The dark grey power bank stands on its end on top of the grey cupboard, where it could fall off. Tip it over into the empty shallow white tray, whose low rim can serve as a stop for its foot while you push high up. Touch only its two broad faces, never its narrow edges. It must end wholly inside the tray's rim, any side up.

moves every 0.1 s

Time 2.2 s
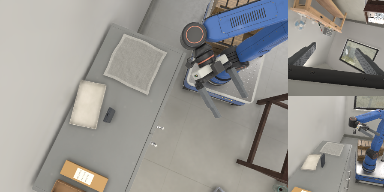C581 R579677269552518416581520555128

R501498501500500500460
R499499501500500502460
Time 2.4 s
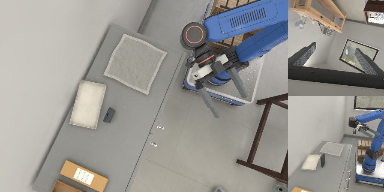C581 R579677269552518416581520555128

R494500501499501506460
R486503501498501512500
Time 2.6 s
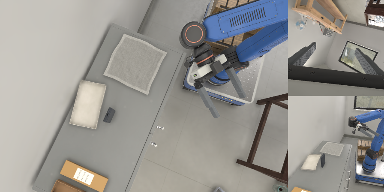C581 R577677269550520416580525554122

R477505502498502518500
R468507503498502524460
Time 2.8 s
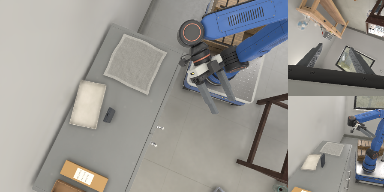C581 R571679269546526415576538552087

R461507504497501530468
R457508505498500532500
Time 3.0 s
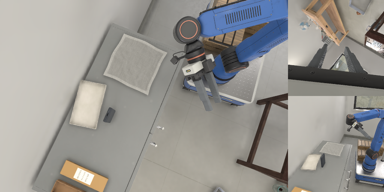C581 R562681270539534414565556551056

R455507507499499533500
R454507507500498533500
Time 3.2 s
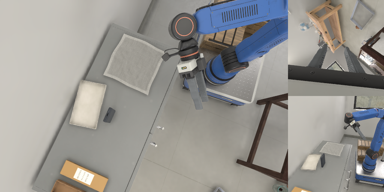C581 R552683271531541414549570551056

R453507507501496533500
R453506508502495532500
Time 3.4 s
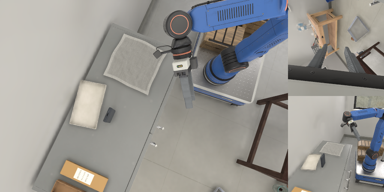C581 R542685272523548416529579553056

R452506509503494532500
R451506509503493532500
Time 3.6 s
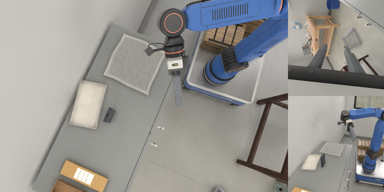C581 R531687274515555418507583556056

R450507509504492532500
R450507508505491531500
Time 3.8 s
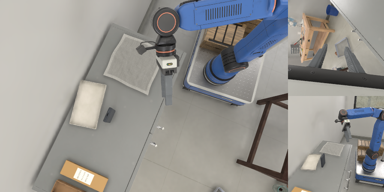C581 R520689276507559420484580558056

R450507508506490531500
R449508507507489530500
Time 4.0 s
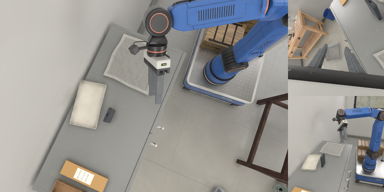C581 R509691277500564423462571559056

R448509506507489529500
R448510504508488529500
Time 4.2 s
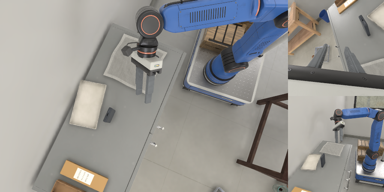C581 R497693278493567426443558558056

R448512502508487529500
R449515499509486528500
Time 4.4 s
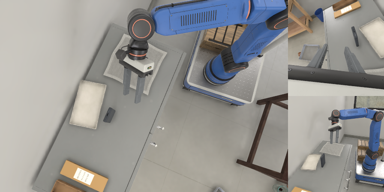C581 R486697278487569429426541554056

R451518495509486527500
R459519491508488525500
